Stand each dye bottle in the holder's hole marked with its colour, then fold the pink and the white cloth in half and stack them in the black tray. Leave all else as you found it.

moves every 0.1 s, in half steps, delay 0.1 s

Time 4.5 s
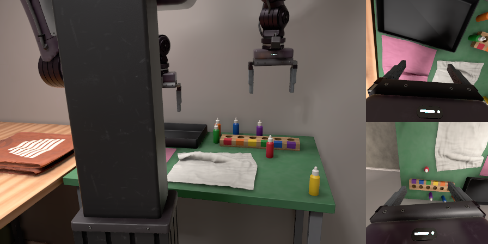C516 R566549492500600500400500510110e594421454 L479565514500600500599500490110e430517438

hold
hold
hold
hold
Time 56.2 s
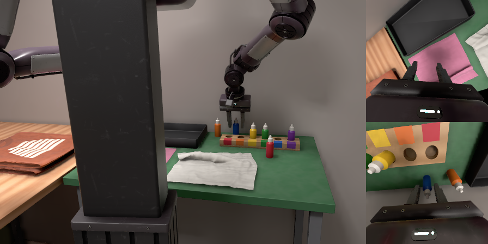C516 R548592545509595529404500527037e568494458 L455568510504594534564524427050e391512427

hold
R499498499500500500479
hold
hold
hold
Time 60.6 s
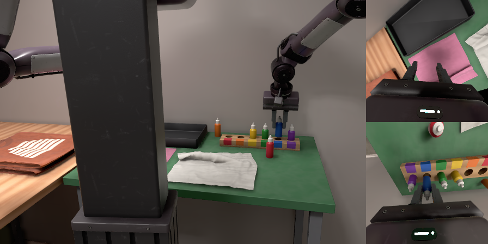C516 R581584516508595530404499527023e595483430 L455568510504594534564524427050e391512427

R496514496
R497520497
R499524499
R499524499
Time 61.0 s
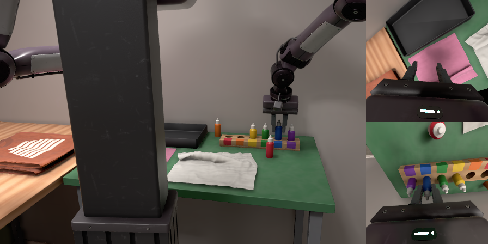C516 R580588515508595530404499527023e594484430 L455568510504594534564524427050e391512427

R499514499
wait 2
R497498497500500500510
R499498499500500500509
hold
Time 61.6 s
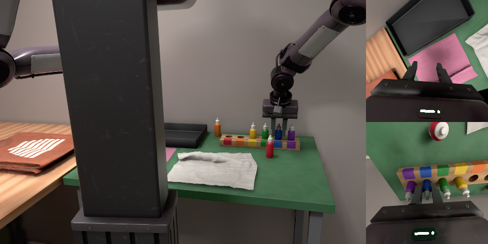C516 R580591515508595530404499527023e593486431 L455568510504594534564524427050e391512427

hold
hold
hold
R497494497
R497476497
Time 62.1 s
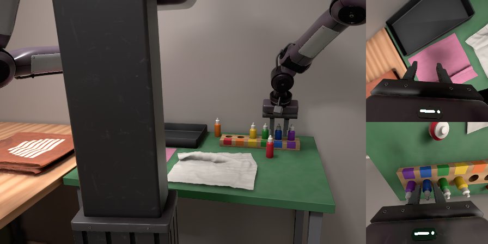C516 R580591516508595530404499527032e593486431 L455568510504594534564524427050e391512427

R499452496e517476497
R493430487e527464490
R485420473499500499519e530458479
R469444443
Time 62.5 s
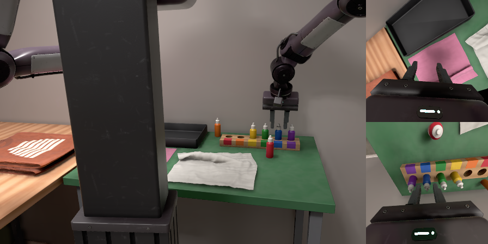C516 R580582514508595530404499527032e597481429 L455568510504594534564524427050e391512427

R457478419500502500500
R451502408
R454508416
R465510436
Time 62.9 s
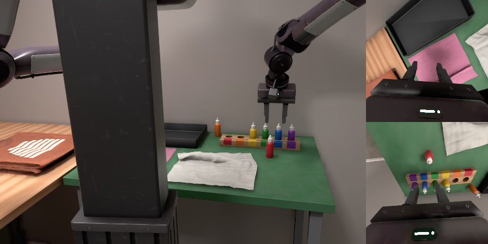C516 R572575499509595530404500528049e602473421 L455568510504594534564524427050e391512427

R478506460
R487502479
R493502490
R496500496
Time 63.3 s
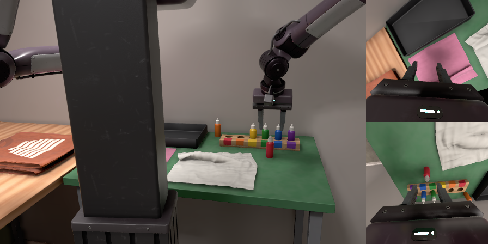C516 R567577489509595530404500528051e603471417 L455568510504594534564524427050e392512427

hold
hold
hold
hold
R500514500
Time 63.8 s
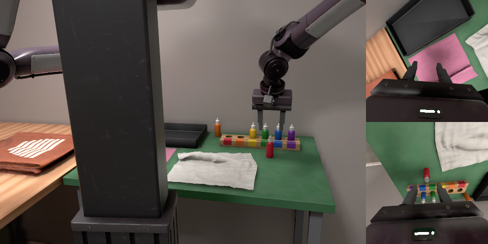C516 R566577489508595530404500528051e603471417 L455568510504594534564524427050e392512427

R500532503500500497486
R500548503
R500556503
R500548503
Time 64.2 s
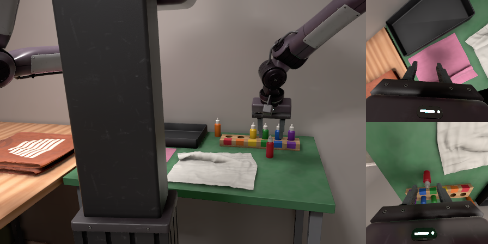C516 R567585490509595529404501528051e601476418 L455568510504594534564524427050e392512427

R499534501
R500518500
R499508499
R499502499
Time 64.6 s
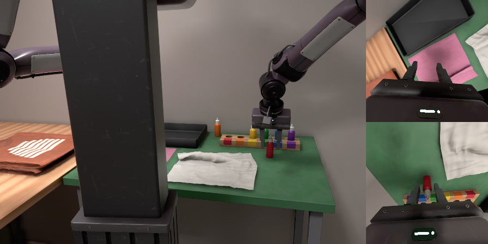C516 R567592491509595529404501528037e598481419 L455568510504594534564524427050e392512427

hold
hold
R499498499500500500479
hold
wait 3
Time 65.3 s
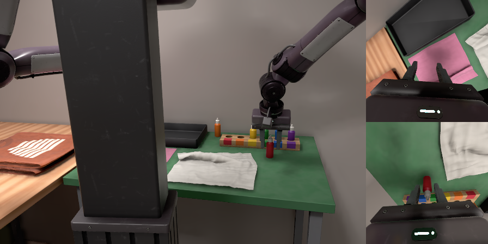C516 R567593491509595529404501528032e598481419 L455568510504594534564524427050e392512427

hold
hold
hold
R499476499500500500504
R494454503
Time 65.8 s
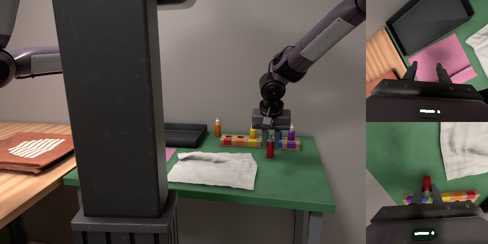C516 R567592490509595529404501528023e598481419 L455568510504594534564524427050e392512427

R477448525e504490516
R457454551e488516534
R441470572e470542549
R431488581500498500500
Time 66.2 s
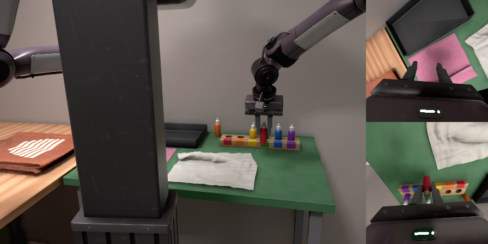C516 R561582498509595530404501528023e598480422 L455568510503594534564524427050e391512427

R429494584
R431494581
R436494577
R441496569
